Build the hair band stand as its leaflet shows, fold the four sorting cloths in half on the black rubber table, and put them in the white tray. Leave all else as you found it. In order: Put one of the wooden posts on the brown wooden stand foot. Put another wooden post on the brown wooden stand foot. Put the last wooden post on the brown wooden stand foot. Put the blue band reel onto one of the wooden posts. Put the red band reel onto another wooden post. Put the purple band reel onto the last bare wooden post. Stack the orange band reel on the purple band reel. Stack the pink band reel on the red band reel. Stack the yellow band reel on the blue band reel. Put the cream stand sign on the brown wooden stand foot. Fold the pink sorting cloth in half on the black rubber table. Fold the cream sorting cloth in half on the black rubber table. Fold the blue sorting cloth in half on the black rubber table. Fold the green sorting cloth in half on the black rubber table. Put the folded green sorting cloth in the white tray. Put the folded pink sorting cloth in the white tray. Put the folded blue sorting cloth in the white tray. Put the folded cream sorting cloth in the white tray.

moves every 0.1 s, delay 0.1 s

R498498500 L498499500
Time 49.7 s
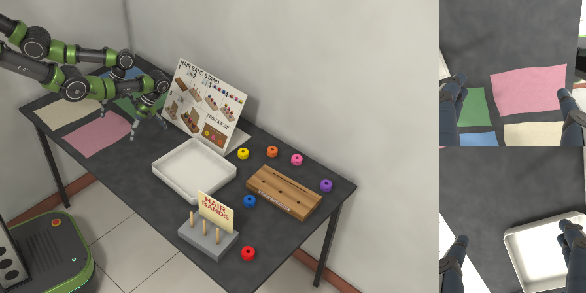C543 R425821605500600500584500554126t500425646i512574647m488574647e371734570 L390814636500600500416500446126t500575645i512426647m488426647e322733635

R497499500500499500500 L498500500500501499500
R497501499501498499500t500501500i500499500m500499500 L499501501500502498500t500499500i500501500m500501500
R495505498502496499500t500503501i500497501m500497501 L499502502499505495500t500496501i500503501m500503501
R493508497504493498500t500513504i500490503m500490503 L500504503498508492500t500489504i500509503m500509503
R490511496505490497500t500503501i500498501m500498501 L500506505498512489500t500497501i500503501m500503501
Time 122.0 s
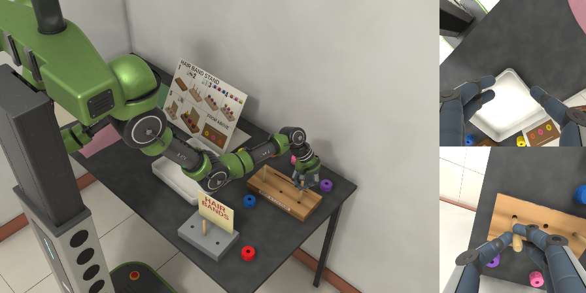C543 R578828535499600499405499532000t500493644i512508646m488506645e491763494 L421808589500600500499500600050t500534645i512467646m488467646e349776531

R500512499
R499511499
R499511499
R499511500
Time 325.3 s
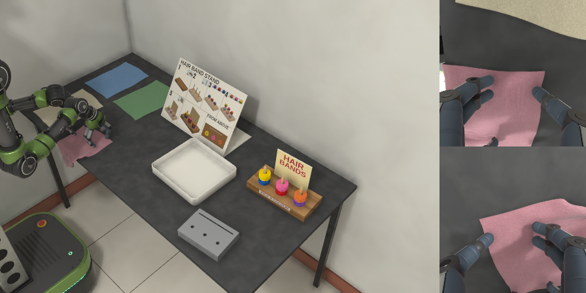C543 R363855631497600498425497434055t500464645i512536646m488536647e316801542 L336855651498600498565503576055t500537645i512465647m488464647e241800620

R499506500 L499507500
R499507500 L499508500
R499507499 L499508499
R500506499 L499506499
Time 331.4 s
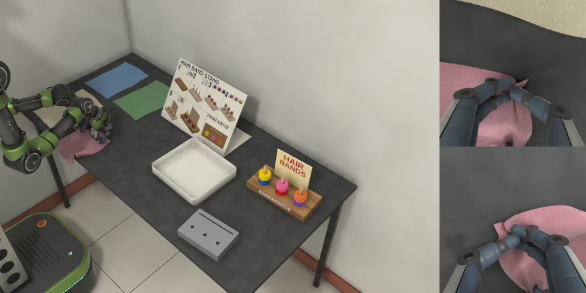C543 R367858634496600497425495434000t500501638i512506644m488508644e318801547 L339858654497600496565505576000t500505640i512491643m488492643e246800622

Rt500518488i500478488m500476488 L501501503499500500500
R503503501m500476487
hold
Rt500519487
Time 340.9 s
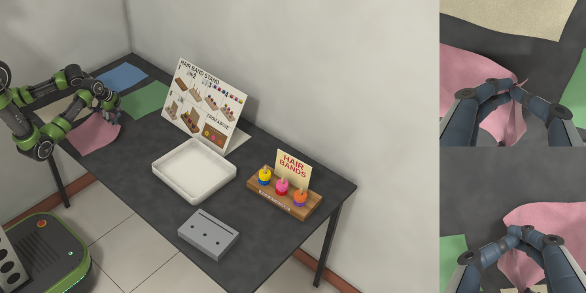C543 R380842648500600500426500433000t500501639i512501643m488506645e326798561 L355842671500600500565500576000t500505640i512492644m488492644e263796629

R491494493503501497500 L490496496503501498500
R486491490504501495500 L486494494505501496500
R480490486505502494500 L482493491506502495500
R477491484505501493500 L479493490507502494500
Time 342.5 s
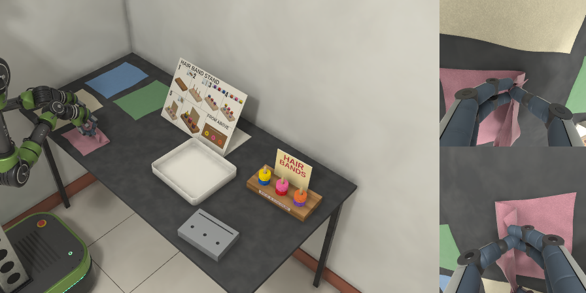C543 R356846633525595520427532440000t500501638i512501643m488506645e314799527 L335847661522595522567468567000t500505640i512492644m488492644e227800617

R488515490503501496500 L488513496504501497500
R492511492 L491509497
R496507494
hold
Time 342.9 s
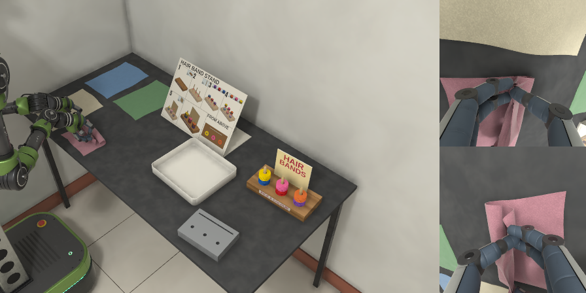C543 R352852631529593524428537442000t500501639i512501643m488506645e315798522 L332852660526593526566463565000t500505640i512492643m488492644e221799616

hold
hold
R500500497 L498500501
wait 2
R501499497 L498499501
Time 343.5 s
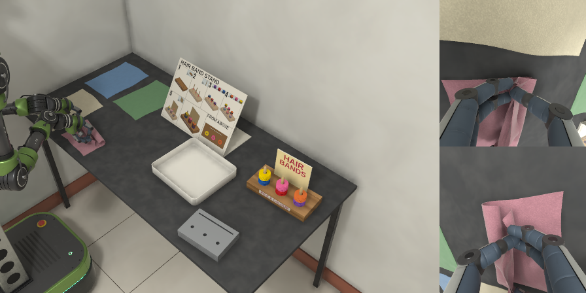C543 R351852631529593524428538442000t500501639i512501643m488506645e315798522 L331852659526593526566463565000t500505640i512492643m488492644e221799616

R502498497 L499497501
R504495497 L500495500
R506492497 L502492500
R508489497 L503490499
R510488497 L503488499
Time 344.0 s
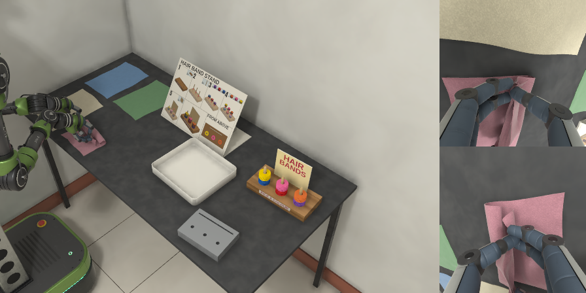C543 R352851630529593524428538442000t500501639i512501643m488506645e314798522 L332851659526593526566463565000t500505640i512492643m488492644e221799616

R510488496 L503488498
R509489495 L502489498501499499500
R506492493 L501492497
R502497492 L498496496
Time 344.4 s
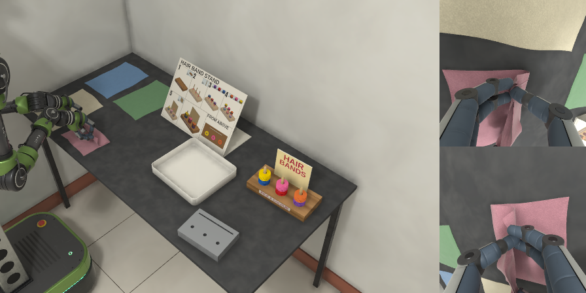C543 R355847630529593524428538442000t500501639i512501643m488506645e314798522 L333848658527593526566462565000t500505640i512492643m488492644e222799616

R499502490 L496501495
R496505488 L494505494
R494508486 L492508493
R493509486 L492509493
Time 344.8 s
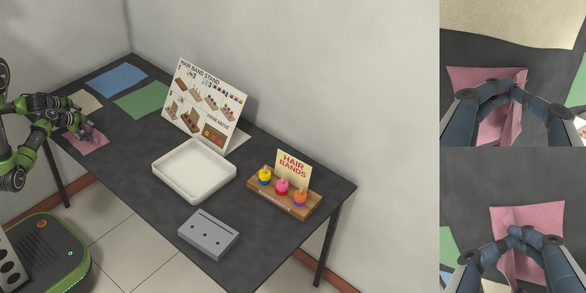C543 R354848628529593524428538442000t500501639i512501643m488506645e313798520 L333848656527592527566462565000t500505640i512492644m488492644e221799617

R493509487 L492509493
R493508488 L492509494
R495507489 L493507496
R497505492 L495505497
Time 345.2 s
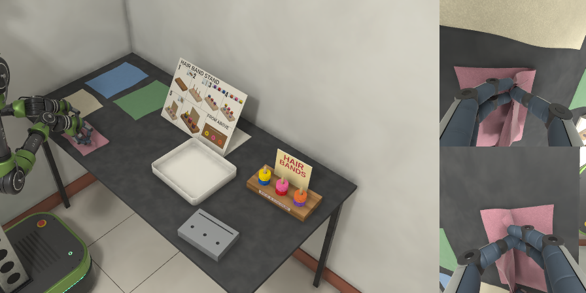C543 R352850625529593524428538442000t500501639i512501643m488506645e314797517 L331851654527592527566462565000t500505640i512492643m488492644e219799617

R499503494 L496503499
R499502495
R500501496
hold
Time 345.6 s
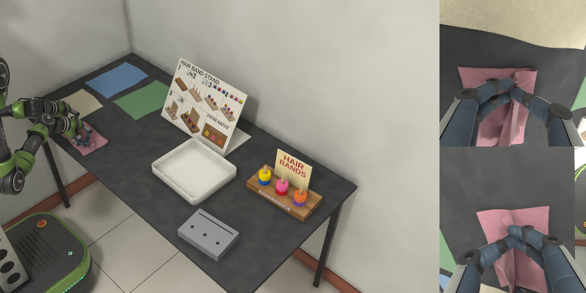C543 R351851624529593524428538442000t500501639i512501643m488506645e314796516 L331852653527592527566462565000t500505640i512492644m488492644e218799617

hold
R500500496 L497500501
R500500495t500521486i500482489 Lt500477485i500520489m500522489
R499500495t500514492i500488493m500482491 L496499500t500480488i500518491m500520491
R499500494t500497502i500502500m500497498 L496499499t500481489i500517492m500518491
R498500493t500485506i500512503m500507501 L495499498t500487494i500512495m500513495
R498500493t500483507i500512504m500508502 L495499498t500501501i500501500m500501500
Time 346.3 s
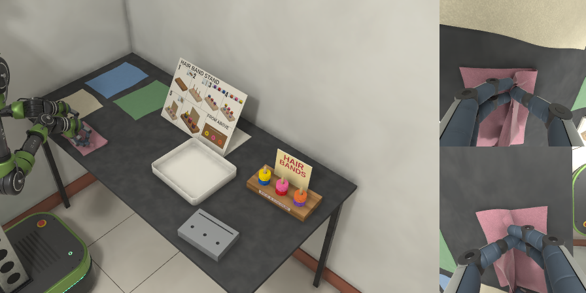C543 R351851624529593524428538442000t500500639i512502643m488506645e314796515 L330852653527592527566462565000t500505640i512492644m488492644e218799617

R497500495t500481506i500512503m500511502 L496499497t500512505i500492502m500493502
R496499496t500491502m500506501 L497499496t500515505i500490502m500490502
R496499497t500494500i500507500m500506500 L497499496t500517504i500488502m500488502
R496499497 L496500497t500507501i500494501m500493501
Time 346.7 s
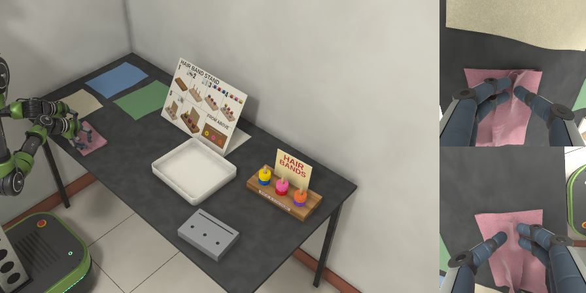C543 R350852622529593523428538442016t500482646i512515647m488516647e314796514 L329851652527592527565462565009t500513644i512487645m488487646e217799617

R497499497t500496500i500506500m500505500 L496500497t500505500i500495500m500495500
R497499497m500504500 L496500497t500503500i500495500m500496500
R497499496t500495500i500505500m500505500 L497499496t500504500m500495500
R497499496m500504500 L497499496t500504500i500495500
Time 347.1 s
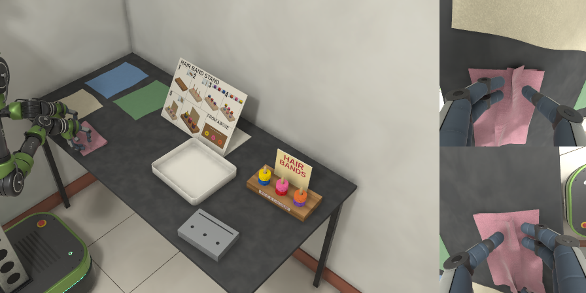C543 R349851621529593524428538442025t500478646i512521647m488520646e315795513 L328852651527592527565462565026t500523645i512479646m488479646e216798617

R497499496t500495500i500505500m500505500 L497499496t500504500i500496500m500496500
R496500496m500504500 L497499497t500504500i500496500m500496500
R496500496t500495500i500505500m500505500 L497499497t500504500i500496500m500495500
R496500497 L497499497t500504500i500496500m500496500
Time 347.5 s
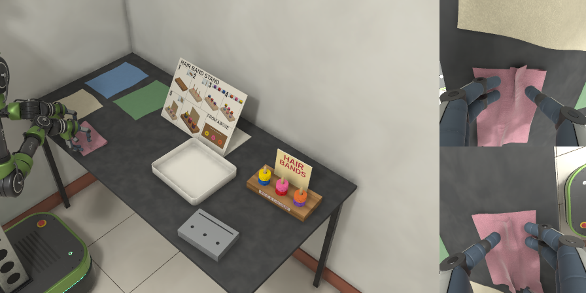C543 R348851620530593524428538442035t500473646i512526647m488526646e315795512 L327851650527592527565462565036t500527645i512474646m488474647e215798618

R497499497t500496500i500504500m500504500 L497499497t500503500m500497500
Rt500498500 L497499497i500498500m500498500
hold
hold
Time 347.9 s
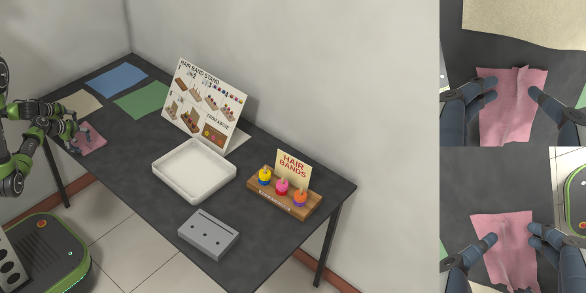C543 R347851619530593523428538442044t500469646i512530647m488530646e316795511 L326851649527592527565462565043t500531645i512470646m488470647e214798618

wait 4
R500500499
hold
hold
hold
R501499502498500501500t500499500 L501499501498500502500t500501500i500499500m500499500
R502498504496500504500t500497500i500502500m500502500 L502498502496500504500t500503500i500497500m500497500
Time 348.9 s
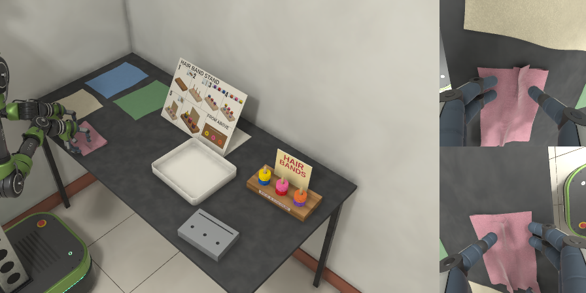C543 R347851619529593523428538442045t500469646i512530647m488531646e316795510 L326851649527592527565462565044t500531645i512470646m488470647e214798618

R505496509493500508500 L505496505492500508500
R507494512490500513500t500496500i500504500m500504500 L508494507488500512500t500504500i500496500m500496500
R509492515487500516500 L511492509485501514500
R509492517486500517500t500497500i500504500m500504500 L512492509484501516500t500503500i500497500m500497500
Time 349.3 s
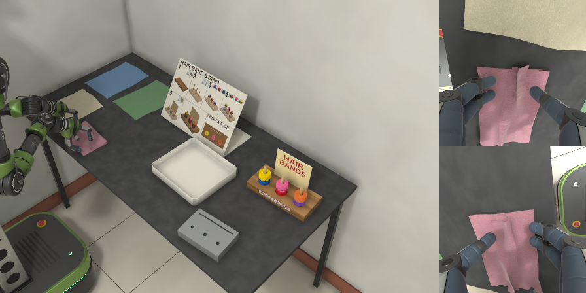C543 R349851621523596517425529440049t500466646i512532647m488532646e314796515 L327850650520596521567471568050t500534645i512467646m488467647e218799617

R509493517487500517500 L511494509484501516500
R508496516487499516500 L510497508485501515500
R507502512489499514500 L508502506487501513500
R505507509491499512500 L506507504489500511500
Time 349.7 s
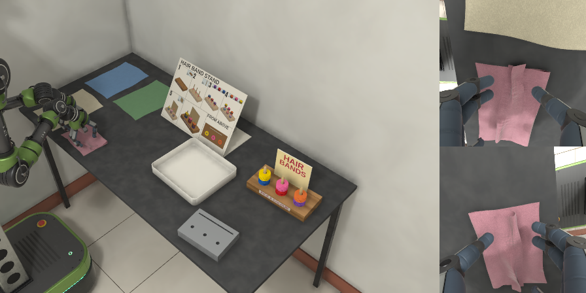C543 R351849626505600503422506438055t500463646i512536647m488536646e313800530 L330849653504600504571495570055t500537645i512465646m488465647e232801618

R503511505493500509500 L504511502492500508500
R501512502495500506500 L501512500495500505500
R499512499 L498512497497500503500
R496511496 L495511495
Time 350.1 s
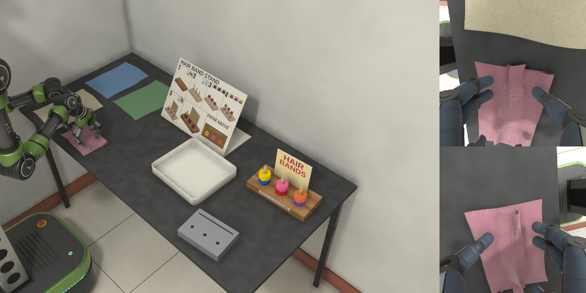C543 R352852628494600494422491438056t500463646i512536647m488536646e315800538 L332852654493600494571509570055t500537645i512465646m488464647e240801620

R494508494 L494508493
R492506492 L492505492
R491503491 L491503490
R490501490 L490501490
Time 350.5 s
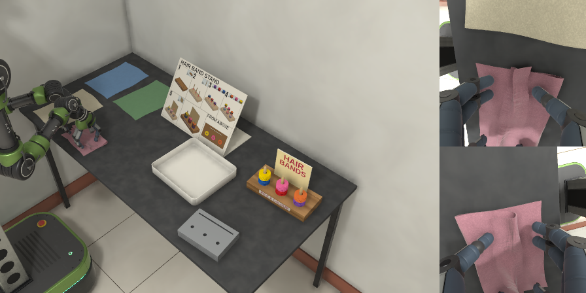C543 R351855627492599493422490438056t500463646i512536647m488536646e315800538 L330855652492599492571511570055t500537645i512465646m488464647e239801620

R489500489 L489500489
R489500489 L489499489
R488500488 L488500488
R489499489 L489499488
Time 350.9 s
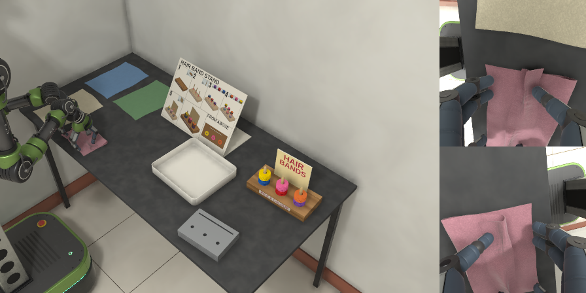C543 R348855623493599493422490438056t500463646i512536647m488536646e314800534 L327855649492599492571511570055t500537645i512465646m488464647e236801619

R489499489 L488500488
R489500489 L488500488
R489500489 L489499488
R488500488 L489499489
